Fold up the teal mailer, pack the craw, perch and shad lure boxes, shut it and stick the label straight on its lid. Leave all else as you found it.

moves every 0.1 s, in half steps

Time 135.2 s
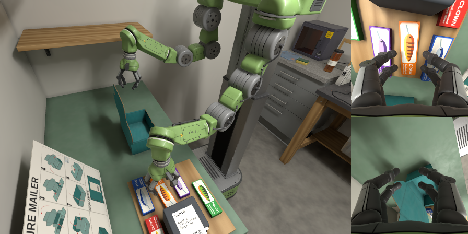C539 R443628474488599494599512493040t518472647i518528647m482528646r482472646e515598507 L494666349500600500415500447054t519535647i518465647m482465646r482535646e551617399

L497538505
L498534502
L500528502t500497500i500503500m500502500r500497500
L502514502t500491500i500508500m500508500r500492500
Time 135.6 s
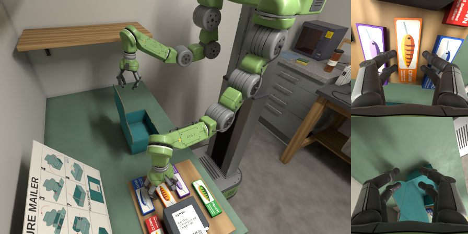C539 R443628474488599494599512493040t518472647i518528647m482528646r482472646e515598507 L493673350500600500415500447051t519533647i518466647m482466646r482534646e551619400

Lt500498500i500502500m500502500r500498500
L502498502t500495499i500508499m500508499r500492499
Lt500499500i500501500m500504500r500496500
L500498502500498500500t500499500m500500501r500501500
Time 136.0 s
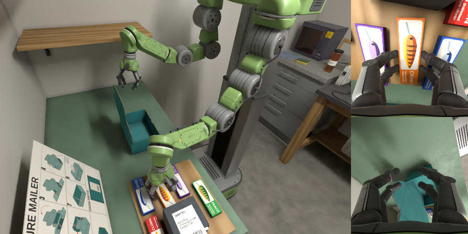C539 R443628474488599494599512493040t518472647i518528647m482528646r482472646e515598507 L493673350500600500415500447044t519530647i518470647m482470646r482529647e551619400

Lt500496499i500505499m500505499r500495499
Lt500492498i500512497m500511497r500489497
L502494502t500489497i500516496m500516496r500484496
L502476502
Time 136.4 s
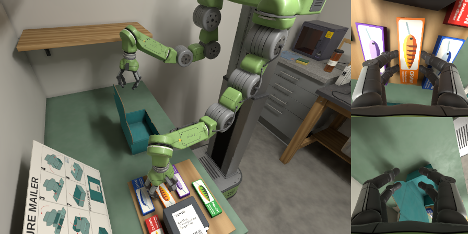C539 R443628474488599494599512493040t518472647i518528647m482528646r482472646e515598507 L493672350500600500416500446041t519528646i518472646m482472646r482528646e551619400

L502452502
L502426502
L501412508500502500500
L497414535500504500500
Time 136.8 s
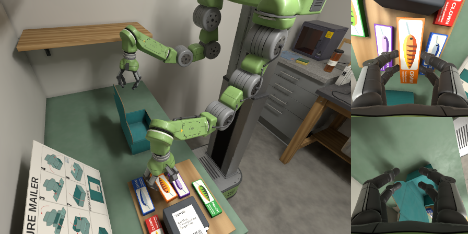C539 R443628474488599494599512493040t518472647i518528647m482528646r482472646e515598507 L493656351499600499415499447040t519528646i518472646m482472646r482528646e550616399

L491426566500508500500
L489456592500512498500
L483486609502512498500
L474500615502510500500
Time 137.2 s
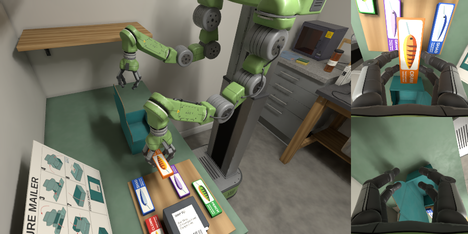C539 R443628475488599494599512493040t518472647i518528647m482528646r482472646e515598507 L489649371500600499411499454040t519528646i518472646m482472646r482528646e551614408

L466500614502506500500
L459500609
L453500608502502500500
L450500606
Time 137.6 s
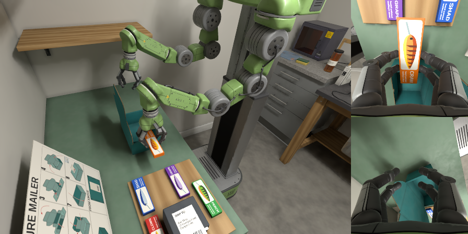C539 R443628474488599494599512493040t518472647i518528647m482528646r482472646e515598507 L479649395500600499410499456040t519528646i518472646m482472646r482528646e549613418

L450500606
L450504602
L447504598
L450506590
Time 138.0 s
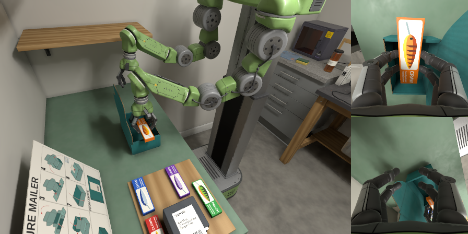C539 R443628475488599494599512493040t518472647i518528647m482528646r482472646e515598507 L468650417500600499410500456040t519528646i518472646m482472646r482528646e542610425

L455506579
L464506560
L476504542
L489500522
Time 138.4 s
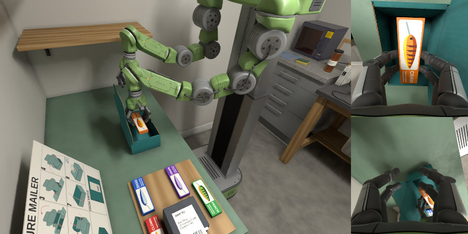C539 R443628475488599494599512493040t518472647i518528647m482528646r482472646e515598507 L460651430500600499410500456040t519528646i518472646m482472646r482528646e535608430

R504498499 L499498506
hold
hold
hold
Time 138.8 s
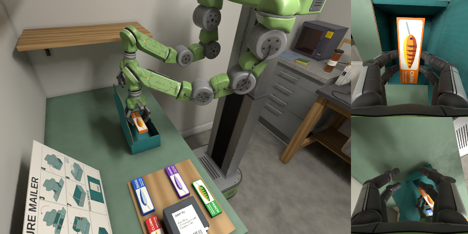C539 R443628475488599494599512493040t518472647i518528647m482528646r482472646e515598507 L460651430500600500410500456040t519528646i518472646m482472646r482528646e535608431

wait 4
L504498497
hold
hold
hold
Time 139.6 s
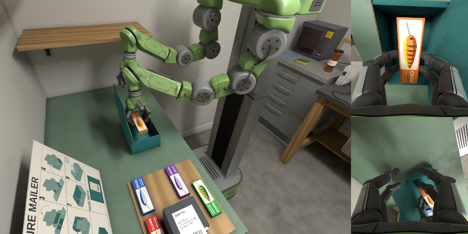C539 R443628475488599494599512493040t518472647i518528647m482528646r482472646e515598507 L460651429500600500410500456040t519528646i518472646m482472646r482528646e535608431

L500518500
L498542500
L498562500
L500570498
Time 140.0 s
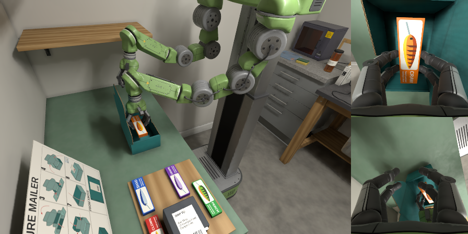C539 R443628475488599494599512493040t518472647i518528647m482528646r482472646e515598507 L459660430500600500410500456040t519528646i518472646m482472646r482528646e535611431

L504564497
L504552499
L502538502
L502528502t500493499i500511498m500511498r500489498
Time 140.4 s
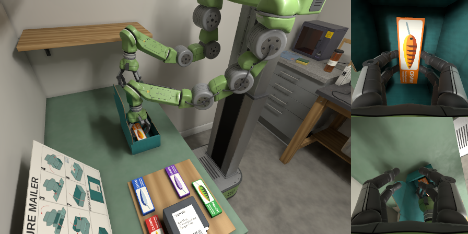C539 R443628475488599494599512493040t518472647i518528647m482528646r482472646e515598507 L459672429500600500410500456040t519528646i518472646m482472646r482528646e536614431

L502514500t500498499i500504499m500504499r500496499
Lt500501500i500499500m500499500r500501500
Lt500501500i500499500m500499500r500501500
L504498499t500501500i500498500m500498500r500501500
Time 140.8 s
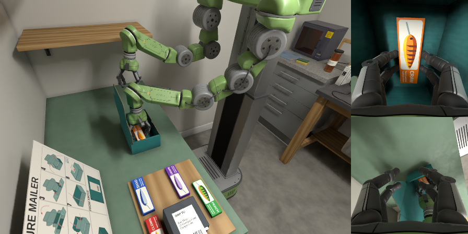C539 R443628475488599494599512493040t518472647i518528647m482528646r482472646e515598507 L459674429500600500410500456044t519530646i518470646m482470646r482530646e537615431

Lt500502500i500498500m500498500r500502500
Lt500503500i500497500m500497500r500503500
Lr500503500
Lt500502500i500498500m500498500
Lr500502500
L502494500t500501500i500499500m500499500
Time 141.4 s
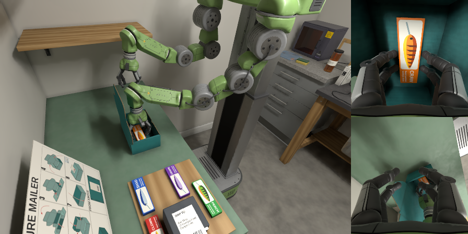C539 R443628475488599494599512493040t518472647i518528647m482528646r482472646e515598507 L459674429500600500410500456051t519534646i518467646m482467646r482533646e537615431

L502474500i500499500
L502448500
L504422497
L509406491
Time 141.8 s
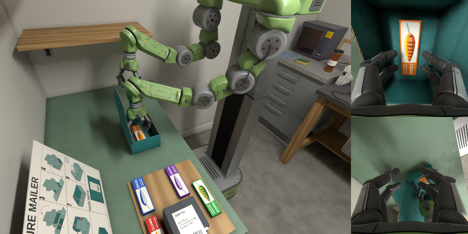C539 R443628475488599494599512493040t518472647i518528647m482528646r482472646e515598507 L459664429499600500410499456052t519534646i518466646m482466646r482534646e536612431

L531416461
L555438430t500502500i500498500m500498500r500502500
L570464411
L579482404
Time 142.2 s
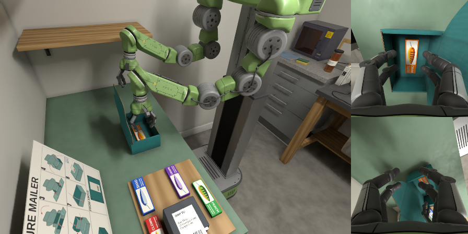C539 R443628475488599494599512493040t518472647i518528647m482528646r482472646e515598507 L469650417499600500410499456055t519535646i518465646m482465646r482535646e543611426

L588494407
L591502412
L593504414
L593504416
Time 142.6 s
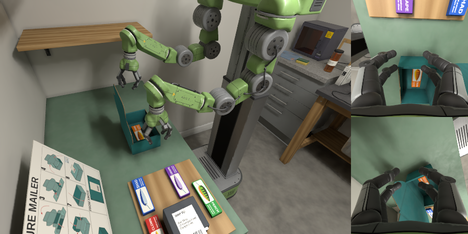C539 R443628475488599494599512493040t518472647i518528647m482528646r482472646e515598507 L488650397499600500410499456055t519536646i518464646m482465646r482536646e557614421

L593504416
L593504414
L593504414
L593504414
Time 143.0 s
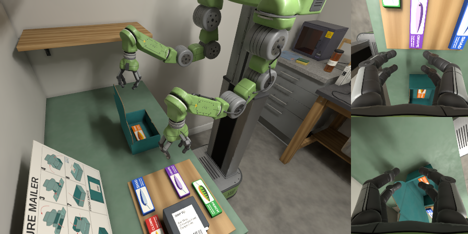C539 R443628475488599494599512493040t518472647i518528647m482528646r482472646e515598507 L508650378499600500410499456055t519536646i518464646m482465646r482536646e568616418

L593504416
L591506418
L578520422
L561534431500500498500
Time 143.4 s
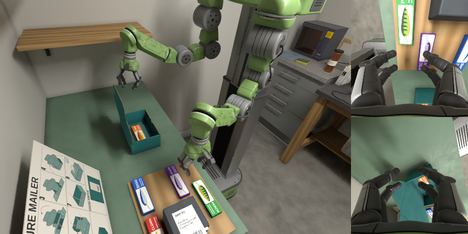C539 R443628475488599494599512493040t518472647i518528647m482528646r482472646e515598507 L527652360499600500410499456056t519536646i518464646m482465646r482536646e574618415

L541540448
L523536464
L512522482
hold
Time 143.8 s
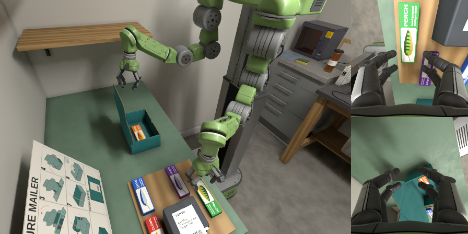C539 R443628474488599494599512493040t518472647i518528647m482528646r482472646e515598507 L532660352500600501410500456056t519536646i518464646m482465646r482536646e574623411

hold
hold
hold
L500500502
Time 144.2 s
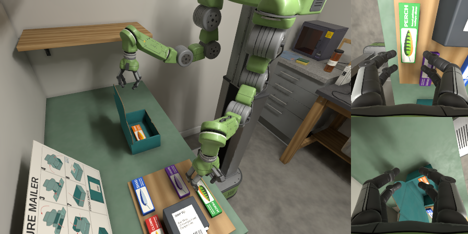C539 R443628475488599494599512493040t518472647i518528647m482528646r482472646e515598507 L533660352500600500410500456056t519536646i518464646m482465646r482536646e574623412

hold
hold
L501498504
hold
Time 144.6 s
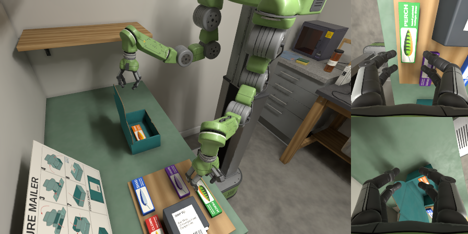C539 R443628474488599494599512493040t518472647i518528647m482528646r482472646e515598507 L532660352500600500410500456056t519536646i518464646m482465646r482536646e574623412

hold
L500498502
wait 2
L500518502
L500538500
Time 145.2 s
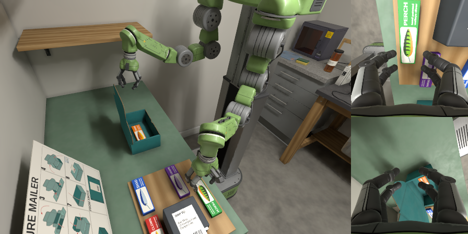C539 R443628474488599494599512493040t518472647i518528647m482528646r482472646e515598507 L532663352500600500410500456056t519536646i518464646m482465646r482536646e574624412

L502542500
L502540500
L500534500
L502528502t500497500i500502500m500502500r500498500
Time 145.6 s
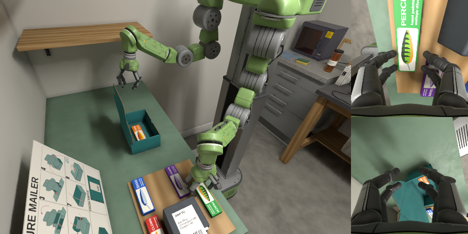C539 R443628474488599494599512493040t518472647i518528647m482528646r482472646e515598507 L532672352500600500410500456055t519536646i518464646m482465646r482536646e575628413

L502516502t500492500i500508500m500508500r500492500
Lt500498500i500501500m500501500r500499500
Lt500496499i500507499m500507499r500493499
Lt500492499i500513498m500512498r500487498
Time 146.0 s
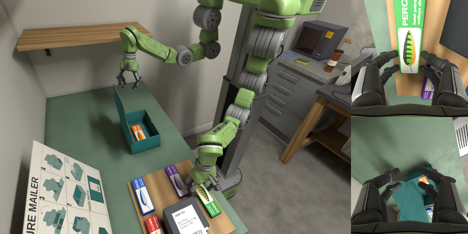C539 R443628474488599494599512493040t518472647i518528647m482528646r482472646e515598507 L532673352500600500410500456044t519530646i518470646m482470646r482530646e575628413

Lt500496500i500504500m500504500r500496500
Lt500499500
Lt500496499i500508499m500508499r500492499
Lt500491498i500514497m500514497r500486497
Li500515496m500515496r500485496
L500496502
L500476502i500513496m500513496
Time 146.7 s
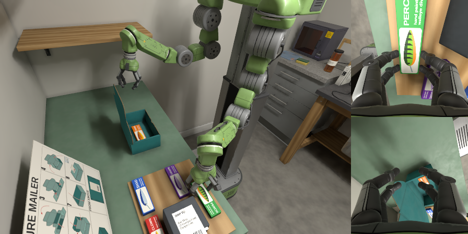C539 R443628474488599494599512493040t518472647i518528647m482528646r482472646e515598507 L532672352500600500410500456041t519529646i518472646m482472646r482529646e575628413

L502452502
L500428502
L497410507
L476412528
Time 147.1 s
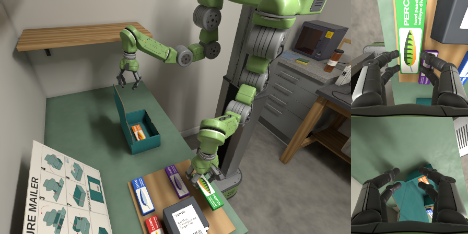C539 R443628474488599494599512493040t518472647i518528647m482528646r482472646e515598507 L531656353500600500410500456041t519529646i518472646m482472646r482529646e574622412

L453428551
L435458572
L425484581
L419498584
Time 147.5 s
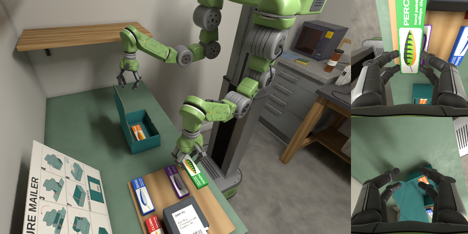C539 R443628475488599494599512493040t518472647i518528647m482528646r482472646e515598507 L516649369500600500410500456041t519529646i518472646m482472646r482529646e571614416

L419500584
L421500586
L421498586
L419498586
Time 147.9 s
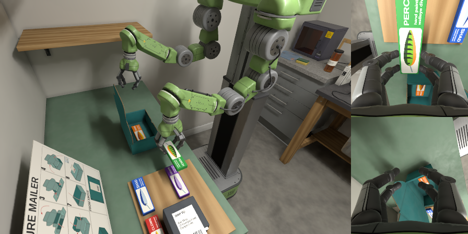C539 R443628474488599494599512493040t518472647i518528647m482528646r482472646e515598507 L498649387501600500410500456041t519529646i518472646m482472646r482529646e565612419

L419498586
L421500584
L419500584
L419498586
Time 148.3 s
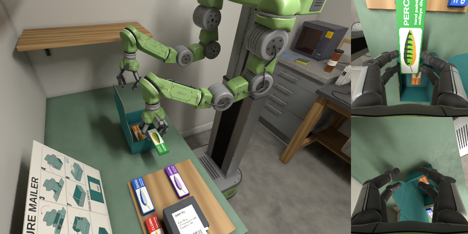C539 R443628475488599494599512493040t518472647i518528647m482528646r482472646e515598507 L480649406501600500410501456041t519529646i518472646m482472646r482529646e553609422

L421498586
L426502587
L432504589
L441506585
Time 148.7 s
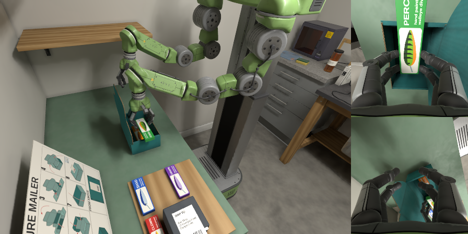C539 R443628475488599494599512493040t518472647i518528647m482528646r482472646e515598507 L464650425501600500410501456041t519529646i518472646m482472646r482529646e540605428

L450506578
L464506562
L476504544
L489502520
